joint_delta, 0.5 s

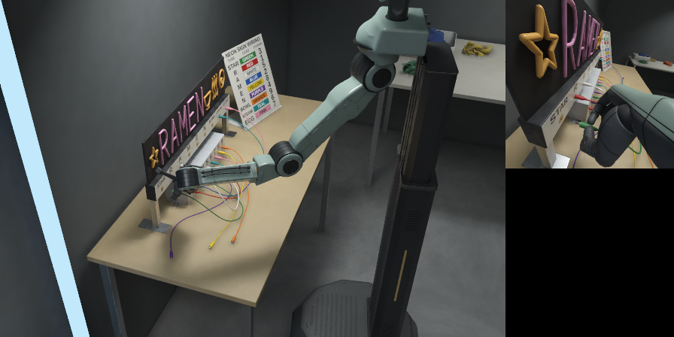R joints -27 40 56 -46 -102 132, 731 131 1008, 43 -14 -89, -25 -97 3, 0, tips 23 42 129, 25 66 131, 8 54 77, -14 51 68. Torso joints 774. Base. Camera 230 1709 2305, 11 -80 -59, -99 -14 0

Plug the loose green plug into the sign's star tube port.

R509532439504523511500t501504498i501496498m500500501r500500501 B500500500
